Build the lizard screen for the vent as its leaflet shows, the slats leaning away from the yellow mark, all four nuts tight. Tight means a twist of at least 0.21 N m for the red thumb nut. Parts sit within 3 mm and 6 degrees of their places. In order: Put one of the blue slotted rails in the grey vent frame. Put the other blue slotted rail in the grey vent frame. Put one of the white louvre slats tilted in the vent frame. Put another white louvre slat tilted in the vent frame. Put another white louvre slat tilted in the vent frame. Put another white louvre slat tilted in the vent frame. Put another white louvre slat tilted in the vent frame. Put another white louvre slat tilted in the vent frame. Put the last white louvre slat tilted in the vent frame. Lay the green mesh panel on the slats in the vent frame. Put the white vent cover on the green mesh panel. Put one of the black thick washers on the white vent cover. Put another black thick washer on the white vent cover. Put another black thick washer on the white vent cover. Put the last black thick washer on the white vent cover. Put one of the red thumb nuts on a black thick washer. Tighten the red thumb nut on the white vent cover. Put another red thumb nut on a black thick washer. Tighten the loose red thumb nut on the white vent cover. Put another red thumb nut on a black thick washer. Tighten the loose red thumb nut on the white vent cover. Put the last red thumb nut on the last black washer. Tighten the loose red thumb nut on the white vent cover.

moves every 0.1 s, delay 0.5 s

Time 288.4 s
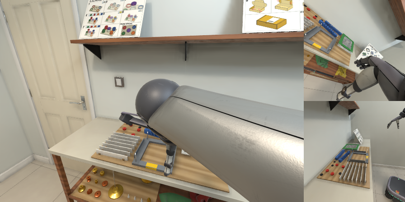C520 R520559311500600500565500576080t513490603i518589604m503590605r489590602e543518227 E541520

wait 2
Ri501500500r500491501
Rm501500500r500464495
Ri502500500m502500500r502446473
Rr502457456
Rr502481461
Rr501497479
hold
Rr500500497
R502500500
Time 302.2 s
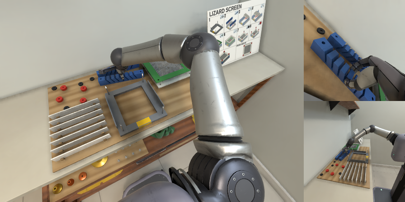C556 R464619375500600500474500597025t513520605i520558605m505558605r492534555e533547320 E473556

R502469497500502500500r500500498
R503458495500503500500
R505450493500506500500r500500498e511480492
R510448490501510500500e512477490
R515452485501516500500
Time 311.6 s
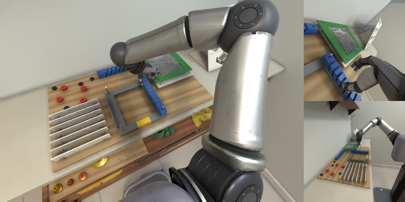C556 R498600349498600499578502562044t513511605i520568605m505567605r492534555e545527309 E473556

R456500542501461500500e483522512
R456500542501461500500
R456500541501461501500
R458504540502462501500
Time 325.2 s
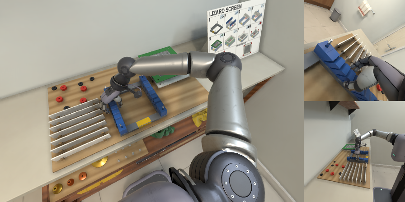C556 R463616322500600500410500455038t513514605i520565605m505565605r492534555e555561321 E473556

hold
hold
hold
B496502500
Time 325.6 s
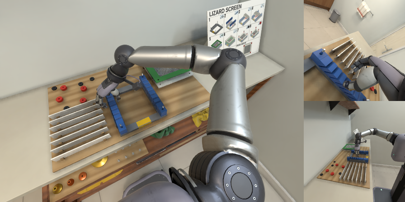C556 R463604322500600501410500455038t513514605i520565605m505565605r492534555e555557320 E473556

B485507500
B473512500
B467515500
B472513500
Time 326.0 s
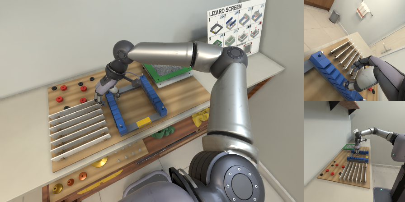C556 R463601321500600500410500455038t513514605i520565605m505565605r492534555e555556320 E473556

B485507500
hold
hold
R500501503
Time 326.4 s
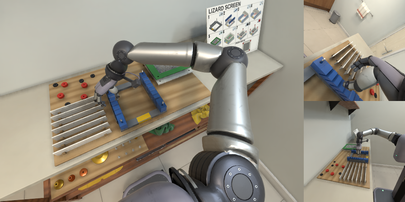C556 R463602321500600500411500455038t513514605i520565605m505565605r492534555e555556321 E473556

hold
hold
hold
hold
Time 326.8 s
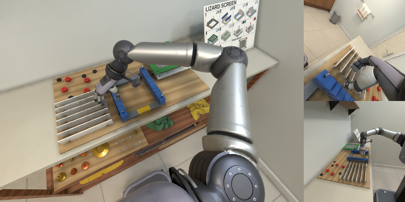C556 R463602321500600500410500455038t513514605i520565605m505565605r492534555e555556319 E473556

R493501502500506500500t500505500i500496500m500497500
R486503504500512500500t500506500i500490500m500490500
R475506508500523500500t500506500i500495500m500495500
R466508512500531500500t500506500i500494500m500495500
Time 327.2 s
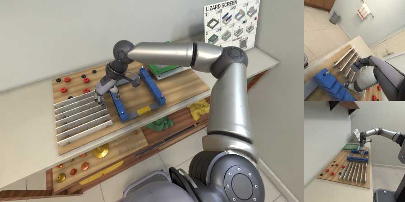C556 R463601322500600501411500455038t513514605i520565605m505565605r492534555e555556320 E473556

R460510515500538500500t500503499i500498500e471482501
R458510516500540500500t500507498i499496499m500496499r500500499e465478499
R457510516501541501500t500502499i500498499m500499499r500501500e458476497
R456510516501541501500t500506499i499496499m500497499r500500499e452475494
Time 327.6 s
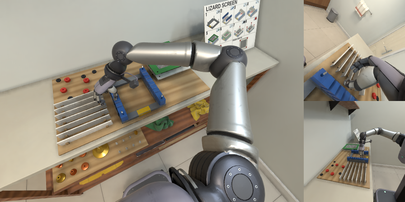C556 R460602323500600500406500465026t513519605i520558606m505558605r492534555e553555320 E473556

R456510516501542501500t500499500i500501500m500499500r500500501e447477491
R456510516501542501500t500504499i500498500m500497500r500500499e443483489
R456510517501542501500t500497501i500502501m500502501r500500501
R456510517501542501500t500502500i500499500m500499500r500500499
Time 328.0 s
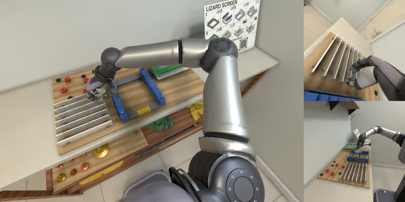C556 R449605327501600499400501501018t513525604i520555605m505556605r492534555e546550320 E473556

R456510517501542501500t500497501i500501500m500501500r500500501
R457510516501541501500
R463509513501535501500
R471507509501527500500e456518483
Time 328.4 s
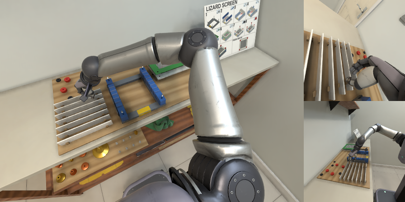C556 R434609333501600499413501550014t513527603i520553605m505554605r492534555e526542317 E473556

R482504505501517500500
R492501502501509500500
R498500500
hold
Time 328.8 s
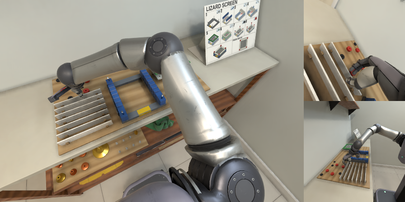C556 R421613339500600499442501582017t513525604i520554605m505554605r492534556e506544311 E473556

hold
hold
hold
hold
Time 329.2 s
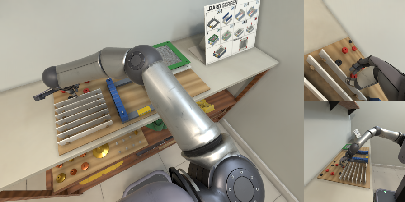C556 R417614340500600499455501589017t513524604i520554605m505555605r492534556e499548308 E473556

hold
R501499499
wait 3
R500507500
R500514500
R500519499
R500518499
R500513498
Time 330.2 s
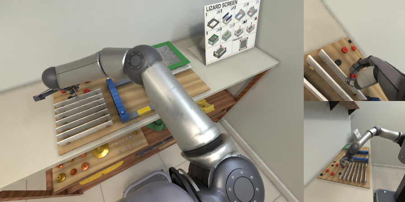C556 R417614340500600500455500589017t513524604i520554605m505555605r492534556e499547308 E473556

hold
R500502499
hold
hold
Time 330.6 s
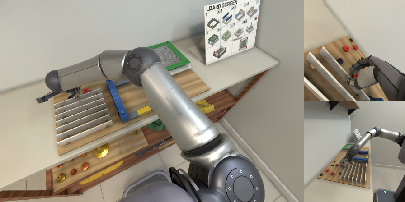C556 R417618340500600500455500589017t513524604i520554605m505555605r492534556e499549308 E473556

hold
Rt500505500i500496500m500496500
hold
Rt500505500m500496500
